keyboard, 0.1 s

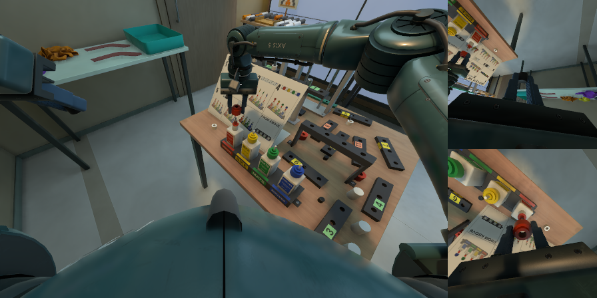R 45 333 464, -1 100 1, -100 -1 0, 35. L -259 149 225, -1 80 60, -100 -1 -1, 17. Base. Head 0 50. Camera 548, 0 77 64, 100 0 0

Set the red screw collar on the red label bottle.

R> d1 f11 i1 x35 L> x17
